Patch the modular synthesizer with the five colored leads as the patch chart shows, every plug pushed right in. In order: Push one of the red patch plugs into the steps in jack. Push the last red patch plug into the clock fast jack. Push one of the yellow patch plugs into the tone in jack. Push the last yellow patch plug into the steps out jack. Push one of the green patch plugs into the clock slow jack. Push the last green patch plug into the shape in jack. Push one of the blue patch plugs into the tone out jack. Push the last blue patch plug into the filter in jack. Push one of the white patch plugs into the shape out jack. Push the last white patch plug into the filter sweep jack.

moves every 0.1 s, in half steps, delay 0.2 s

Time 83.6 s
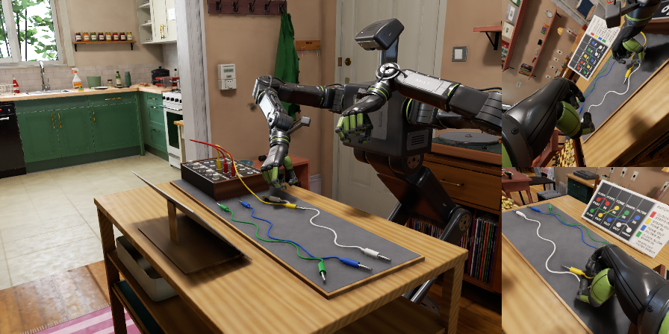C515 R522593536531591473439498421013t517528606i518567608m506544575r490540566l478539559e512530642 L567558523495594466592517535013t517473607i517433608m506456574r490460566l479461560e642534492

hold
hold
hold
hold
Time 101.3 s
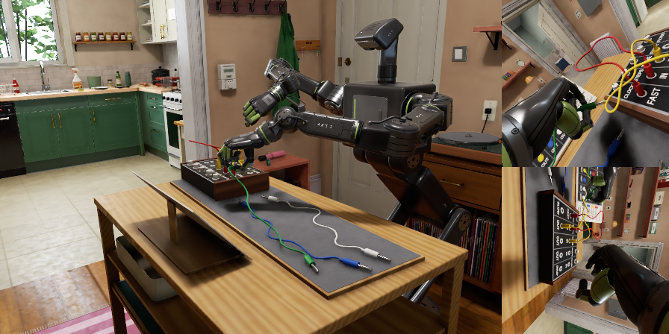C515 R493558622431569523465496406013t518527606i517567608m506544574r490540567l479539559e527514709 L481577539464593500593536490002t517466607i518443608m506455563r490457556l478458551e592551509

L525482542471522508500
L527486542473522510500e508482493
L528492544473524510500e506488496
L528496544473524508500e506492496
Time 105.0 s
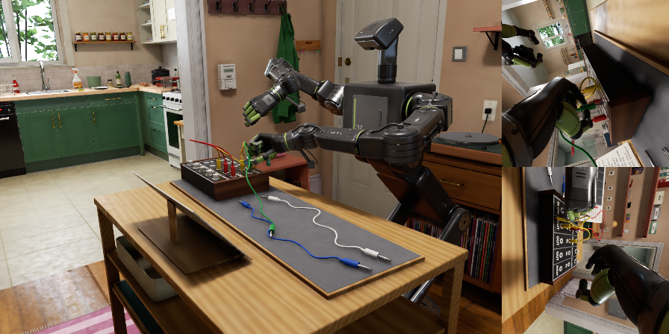C515 R493558622431569523465496406013t518527606i517567608m506544574r490540567l479539559e527514709 L493580574413541472534509406002t517466607i518443608m506455563r490457556l478458551e594555508

L502500498502500498500t501493497
L502502500505500488500t501491496i502509495
L500504500508500477500i502510495
L500508500510500471500
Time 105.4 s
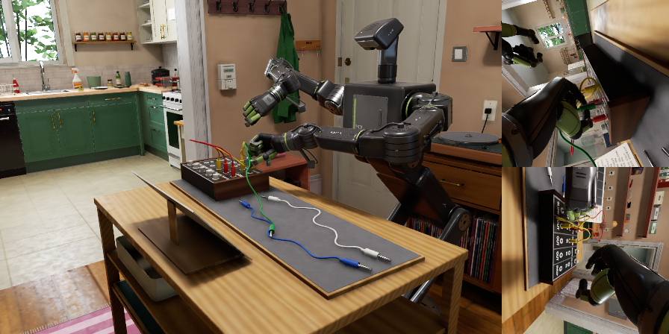C515 R493558622431569523465496406013t518527606i517567608m506544574r490540567l479539559e527514709 L493581574414543473534509406002t517466607i518443608m506455563r490457556l478458551e594555508

L500514498510500469500t502490495
L500516498510500469500t502488494i502512494
L500518498510500471500t502486493i503514492e483438519
L502522498507500481500t503485492i503515491e487466515
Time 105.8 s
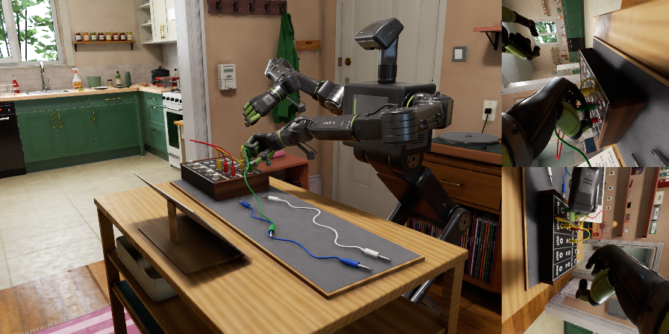C515 R493558622431569523465496406013t518527606i517567608m506544574r490540567l479539559e527514709 L493583574425562476535508407002t517466606i518443608m506455563r490457556l478458551e591543510

L502530498t504483490i504517489e492500507
L500538498t504481489i504518488
L498540496
L498532498
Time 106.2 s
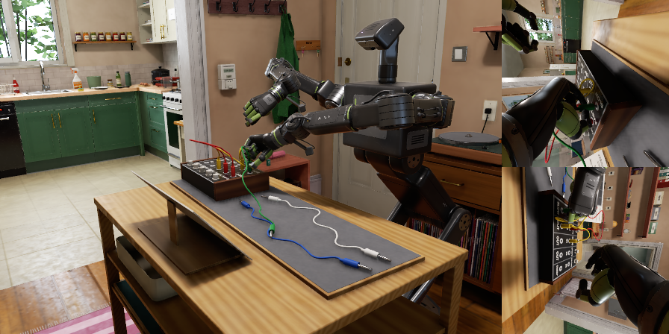C515 R493558622431569523465496406013t518527606i517567608m506544574r490540567l479539559e527514709 L493587574432570479536508407002t516466606i518443608m506455563r490457556l478458551e589536512

L498528498
hold
hold
L500516498
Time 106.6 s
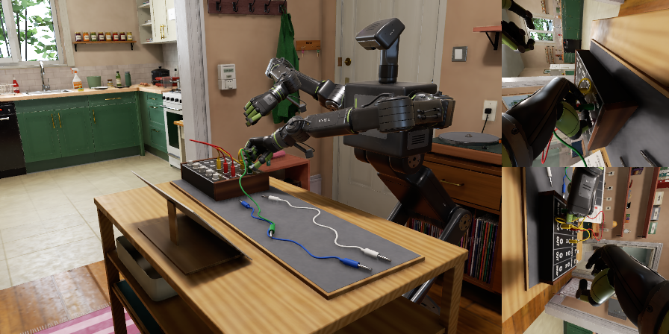C515 R494558622431569523465496406013t518527606i517567608m506544574r490540567l479539559e527514709 L493587574431570479536508407002t515466606i519443607m506455563r490457556l478458551e589537512

L502504500
L502502500
hold
hold
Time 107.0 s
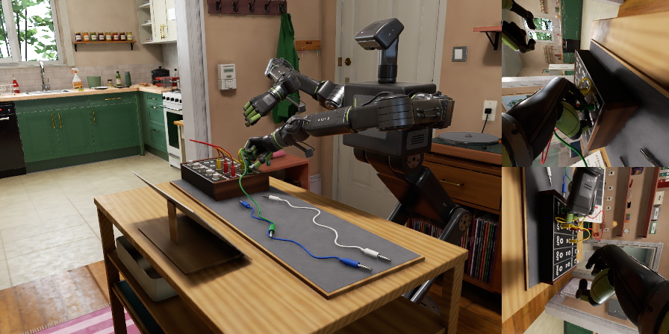C515 R493558622431569523465496406013t518527606i517567608m506544574r490540567l479539559e527514709 L493587574432571479536507407002t516466606i519443608m506455563r490457556l478458551e589536512

L502502500t504482489i504518489
L502500500t503487493i502512493m500501503r500501502l500501501
Lt502497499i500500498m500502507r500501504l501502506
Lt501505501i498492500m500501507r500503507l501502505
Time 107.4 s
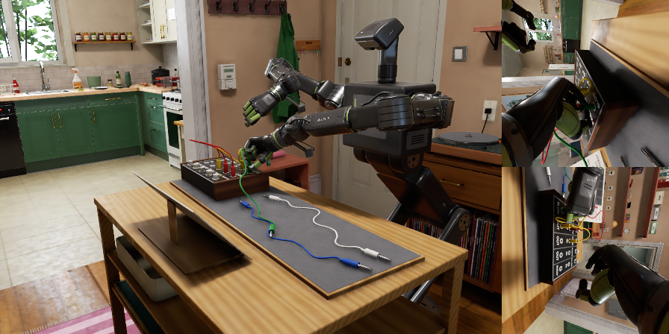C515 R493558622431569523465496406013t518527606i517567608m506544574r490540567l479539559e527514709 L493587574432571479536507407002t516466606i519443608m506455563r490457556l478458551e589536512

L504502500t500507501i494490499m500500506r500502508l500501504
L502500500t500508501i496490500m500500506
L508490501t500504499i499496500m500500505r500499505l500500502
L516476505t500500499m500500506r500500504
